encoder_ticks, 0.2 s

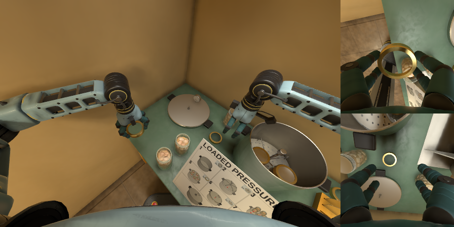R joints 72 70 -75 121 -97 91 88, 404 -268 230, 0 0 -100, -79 62 0, 76, tips 18 -46 131, 19 46 131, -19 46 131, -19 -46 131. L joints 78 50 -84 122 -98 91 13, 394 151 226, 0 0 -100, 53 -85 0, 60, tips 19 38 130, 19 -38 131, -19 -39 131, -19 38 131. Torso joints 752. Base. Head 0 53. Camera 128 3 683, 60 0 -80, 0 -100 0
2862,2850,1192,3428,949,3081,3050,76,18,-46,131,19,46,131,-19,46,131,-19,-46,131,2941,2616,1094,3431,932,3089,2195,60,19,38,130,19,-38,131,-19,-39,131,-19,38,131,752,0,0,2048,2049,2651

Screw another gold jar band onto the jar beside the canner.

2862,2851,1192,3425,949,3081,3046,76,18,-46,131,19,46,131,-19,46,131,-19,-46,131,2942,2610,1094,3428,932,3091,2198,45,18,20,127,19,-9,124,-19,-8,124,-19,9,125,752,2,-14,2015,2047,2651
